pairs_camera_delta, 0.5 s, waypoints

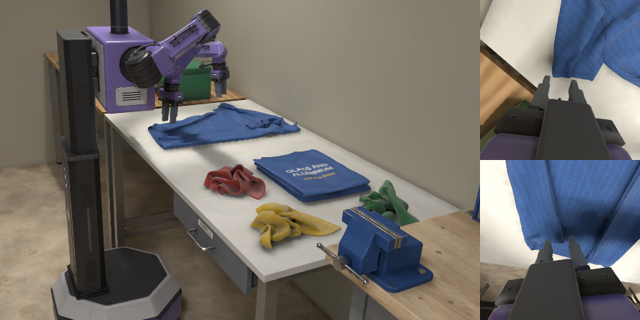R -293 -168 2232, -11 94 33, 79 29 -55, 34. L -90 -323 2616, 6 90 43, -44 41 -80, 39. Base. Camera 1546, 5 -93 -37

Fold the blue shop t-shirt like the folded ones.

R: position x=-10 y=+40 z=+17 rotation rx=+0.0 ry=-1.6 rz=-0.1 | L: position x=+11 y=+53 z=+22 rotation rx=-3.3 ry=-4.7 rz=+4.4
